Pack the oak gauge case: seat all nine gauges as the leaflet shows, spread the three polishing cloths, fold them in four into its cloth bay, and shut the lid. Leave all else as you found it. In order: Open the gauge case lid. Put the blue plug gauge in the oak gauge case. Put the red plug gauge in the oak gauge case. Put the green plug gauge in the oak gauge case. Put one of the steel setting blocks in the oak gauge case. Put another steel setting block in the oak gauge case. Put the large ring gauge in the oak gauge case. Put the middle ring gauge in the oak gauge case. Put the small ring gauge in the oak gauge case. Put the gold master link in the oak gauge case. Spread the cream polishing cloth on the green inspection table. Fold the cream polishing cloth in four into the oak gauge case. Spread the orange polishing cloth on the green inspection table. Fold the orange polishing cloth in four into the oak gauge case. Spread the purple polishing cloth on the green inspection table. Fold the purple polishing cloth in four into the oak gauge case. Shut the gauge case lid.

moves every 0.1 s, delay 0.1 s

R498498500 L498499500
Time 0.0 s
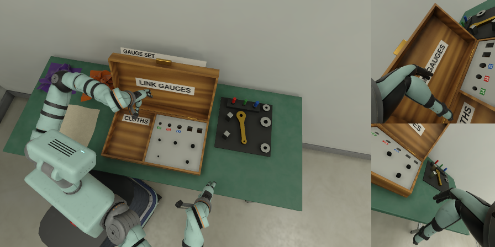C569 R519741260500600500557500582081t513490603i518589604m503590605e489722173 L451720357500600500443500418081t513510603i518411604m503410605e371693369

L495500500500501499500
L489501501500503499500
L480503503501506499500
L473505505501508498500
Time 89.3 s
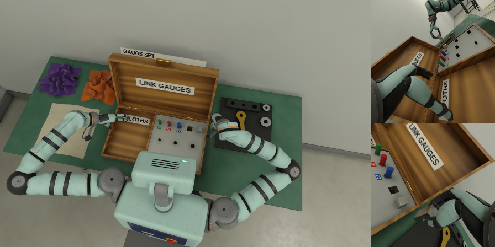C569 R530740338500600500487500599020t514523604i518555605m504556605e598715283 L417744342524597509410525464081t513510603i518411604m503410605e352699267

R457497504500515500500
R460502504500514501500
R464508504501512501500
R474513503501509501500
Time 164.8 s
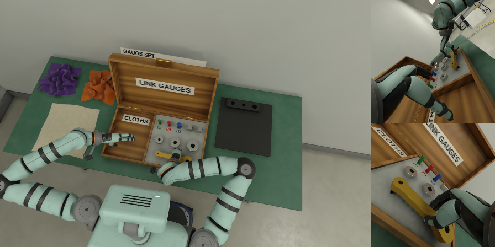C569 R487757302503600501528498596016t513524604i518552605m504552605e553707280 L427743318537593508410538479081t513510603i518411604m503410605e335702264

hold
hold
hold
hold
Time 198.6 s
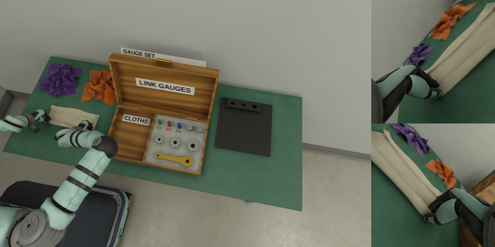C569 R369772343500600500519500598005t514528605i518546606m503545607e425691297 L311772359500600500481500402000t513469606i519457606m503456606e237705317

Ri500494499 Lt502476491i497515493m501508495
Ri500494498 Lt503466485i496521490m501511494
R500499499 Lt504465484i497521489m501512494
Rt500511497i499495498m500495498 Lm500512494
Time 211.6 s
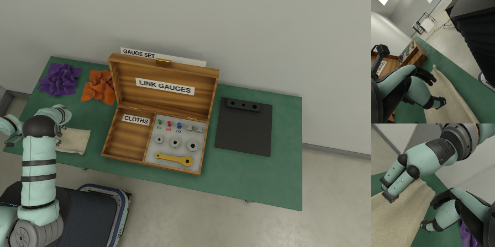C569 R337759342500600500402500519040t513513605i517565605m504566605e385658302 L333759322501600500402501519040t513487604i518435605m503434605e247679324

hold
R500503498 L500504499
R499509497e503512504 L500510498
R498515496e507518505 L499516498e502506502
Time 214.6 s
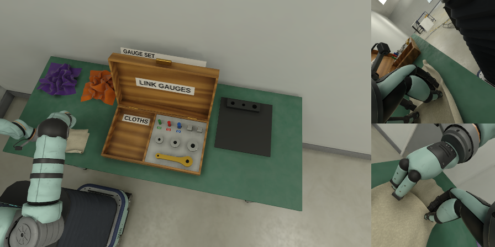C569 R336772341500600500402500519002t513531605i518547606m504544606e388670305 L333773321501600500402501519006t513471605i518452605m504453605e249688325

R501500499t500504498i500493498m500494499 Lt500494500i500506500m500505500
Rt500511497i499492498m500495498 Lt500493500i500507499m500505500
Rt501524492i498487495m501492496 Lt500493499i500507498m500506500
Rt503535486i497483491m501489494 Lt500492499
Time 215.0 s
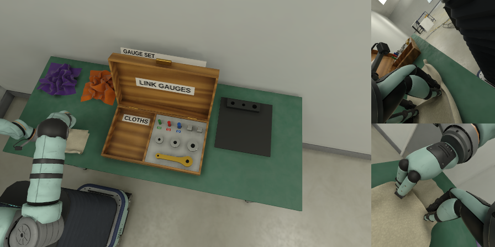C569 R336772341500600500402500519000t513529606i518542606m503542606e388670305 L333773321501600500402501519000t513467605i518457606m503458606e249688325

Rt504538483i497479489m501488493 Lt501492497i499505498m500502498
Lt502483494i498510496m501504497
Ri497478489 Lt503472488i497517491m501509494
Lt505469485i497520489m501511494
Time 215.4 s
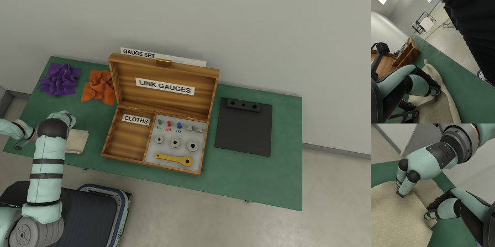C569 R336772341500600500402500519000t514533606i519545606m504543607e388670305 L333773321501600500402501519000t512464605i518459605m503460605e249688325

R501500499 L500497499
R501497499 L500495499t505473486
R501493499 L501491498
R500489499m501486492 L501488498
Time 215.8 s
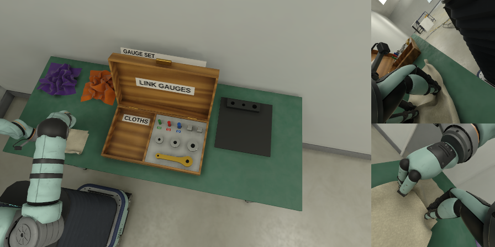C569 R336772341500600500402500519000t513533606i518545606m504543607e388669305 L332772321501600500402501519000t511459604i518461604m504461605e249688325

R500485498 L501485498
R501481498 L500481498
R501480498 L500479498
R500479499 L501479498
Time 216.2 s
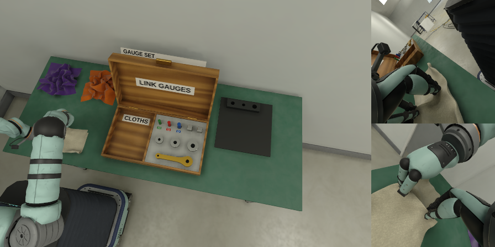C569 R336766341500600500402500519000t513533606i518545606m502543607e388664304 L332766321501600500402501519000t511459604i518461604m503461605e248684324

R500481499 L501481499t501504500i499497501m500497500
R501485499 L501485499i500496501m499497501
R501489499 L501489498t500504500i501497501m499497501
R500492500m502487493 L501493499t500501499i501501500
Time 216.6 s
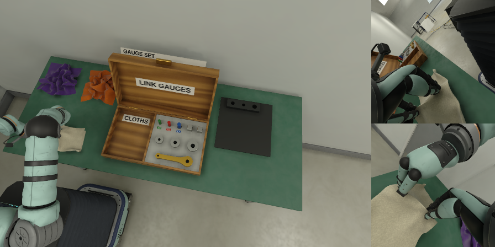C569 R337758341500600500402500519000t513532606i518544606m502542607e387658302 L332758321501600500402501519000t511462604i518458605m503459605e246679324

L500496499t500499499
Lt500498499i500502499
R500498499 Lt500499500i500501500
hold
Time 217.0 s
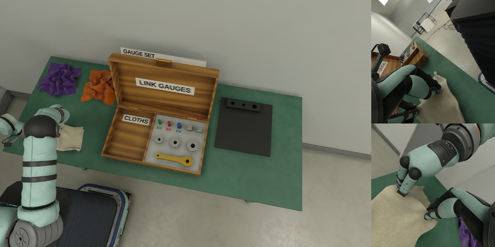C569 R336757341500600500402500519000t513531606i518543606m503542607e387656302 L332757321501600500402501519000t511462603i519458605m503459605e246678324

Lt500498499i500502500
Lt500499499
Lt500501500i499501500
hold
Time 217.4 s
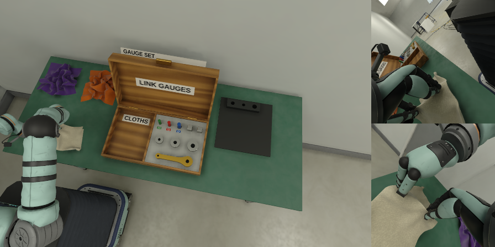C569 R336757341500600500402500519000t513531606i518543606m503542607e387656302 L332757321501600500402501519000t511462603i520459605m503459605e246678324

Lt500499500
Li500501500
Lt500498499i500502499
Lt500500499i500501500
hold
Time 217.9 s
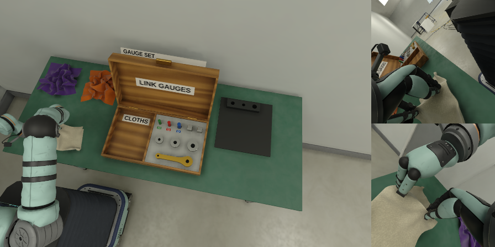C569 R336757341500600500402500519000t513531606i518543606m503542607e387656302 L332757321501600500402501519000t511462603i520458605m503459605e246678324

hold
Lt500498500i500501500
hold
hold
Lt500499500i500501500
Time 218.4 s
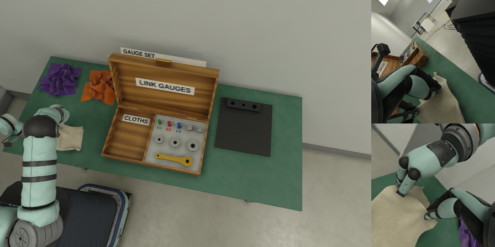C569 R336757341500600500402500519000t513531606i518543606m503542607e387656302 L332757321501600500402501519000t511462603i520458605m502458606e246678324

Lt500500499i499500500
Lt500501500
Lt500500499
Lt500499500i500501500m500501500
Lt500498499
Li500502499m500501499
Lt500499500i500501500
Lt500499500
Lt500498500i500501500
Lt500499499
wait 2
Lt500498500
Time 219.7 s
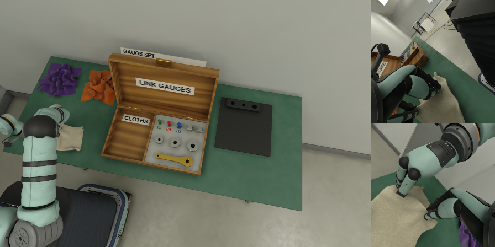C569 R336757341500600500402500519000t513531606i518543606m503542607e387656302 L332757321501600500402501519000t511462603i520458606m502459605e246678324

Li499502499
Lm501501500
L501498499t500499500i499501500
R501495499 L501495499i499502500
R501490499 L501490499t500499499
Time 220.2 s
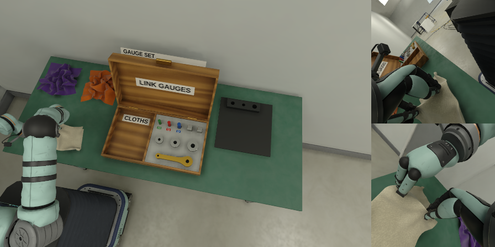C569 R336756341500600500402500519000t513531606i518543606m503542607e387656302 L332756321501600500402501519000t511462603i520457606m503458606e246678324

R501485500 L501485500t499500500i500501500m500501500
R501481500 L501481500
R502477501e503488495 L502477501i500501500
R504474503e505487494 L504474503i500501500
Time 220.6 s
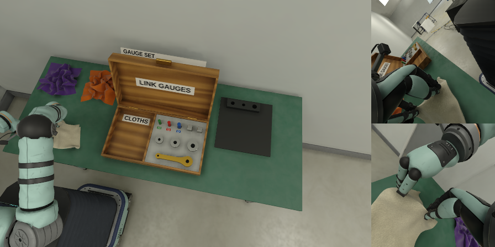C569 R337750342500600500402500519000t513531606i518543606m503542607e386652300 L333750322501600500402501519000t511462603i520457606m503458606e245674323

R507473505e505487494 L507474505t499500500m500500499
R509473506e507488494 L509474506
R511474507e507490495 L511475507
R512476508e509493496 L512476508
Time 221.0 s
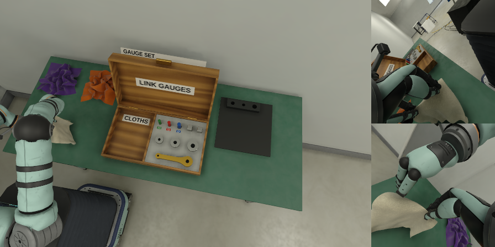C569 R340739345500600500402500519000t513531606i518543606m503542607e390645297 L335739325501600500402501519000t511462603i520458606m503458605e245669322

R512476509e513496497 L513476509t500500499
R512477509e513497497 L513476509i499502499
R511480507e511499498 L510480507t500499499m500501500
R508484505e509500499 L508485505t500498499i499502499
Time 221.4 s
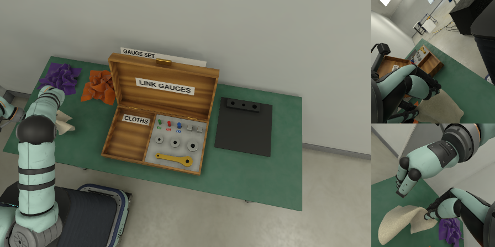C569 R345729349500600500402500519000t513532606i518543606m503542607e395642295 L341729329501600500402501519000t511463603i520458605m503458605e249665323

R505491502e507502500 L505491502
R502494501e505503501 L502494501
Re502503501 L500497500
L500497499
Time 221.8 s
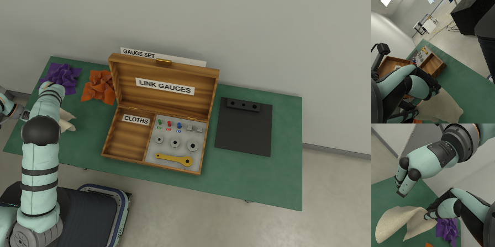C569 R346725351500600500402500519000t513531606i518543606m503542607e398642294 L342725331501600500402501519000t511462603i519458605m503458606e251663323

Lm500501499
R501498498
hold
hold
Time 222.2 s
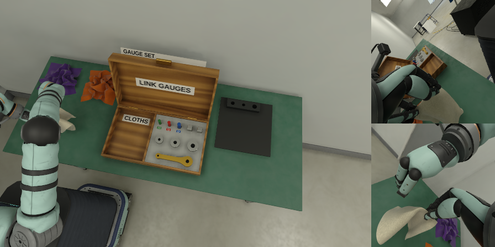C569 R347725350500600500402500519000t513531606i518543606m503542607e398641294 L342725331501600500402501519000t511462603i519458605m502458605e251663323

hold
R500499499
hold
Lm501501500
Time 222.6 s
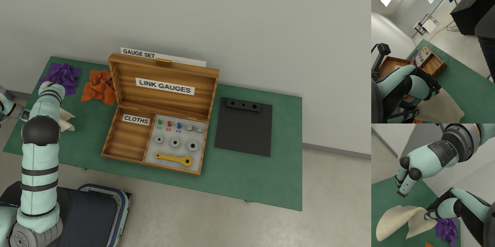C569 R347725351500600500402500519000t513531606i518543606m503542607e398642294 L342725331501600500402501519000t511462603i519458605m502458605e251663323

hold
hold
hold
hold
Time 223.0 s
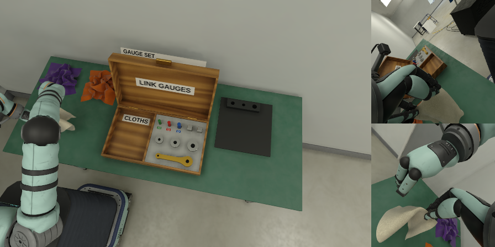C569 R346725351500600500402500519000t513531606i518543606m503542607e398642294 L342725331501600500402501519000t511462603i519458605m503458606e251663323

hold
hold
hold
hold
